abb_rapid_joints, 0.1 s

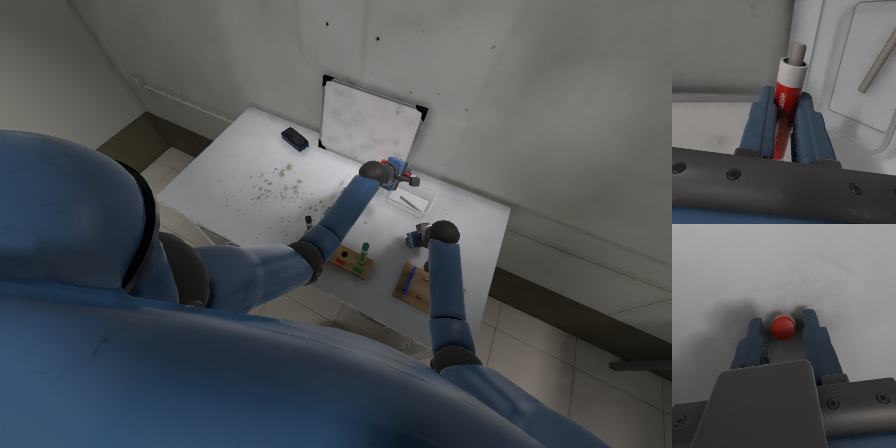R joints -16 12 79 6 -70 -17, 563 -58 770, 32 19 -93, 52 -85 1, 34. L joints -10 23 70 17 -43 79, 730 52 886, 72 -33 -61, -62 9 -78, 19. Torso joints 695. Base. Camera 91 27 1603, 45 19 -87, 40 -92 0
T_ROB_R: MoveAbsJ [-15.7,11.8,78.8,5.8,-69.7,-17.0], vmax, fine, tool0;
T_ROB_R: g_MoveTo 33.8;
T_ROB_L: MoveAbsJ [-10.4,23.4,69.8,16.8,-42.9,78.7], vmax, fine, tool0;
T_ROB_L: g_MoveTo 18.6;
Set_torso [695.4];
Set_base [0.0,0.0,0.0];

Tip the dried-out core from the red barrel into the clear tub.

T_ROB_R: MoveAbsJ [-15.7,11.7,79.4,5.8,-70.2,-17.0], vmax, fine, tool0;
T_ROB_L: MoveAbsJ [-10.5,23.3,69.9,16.4,-42.9,78.8], vmax, fine, tool0;
T_ROB_L: g_MoveTo 0.0;
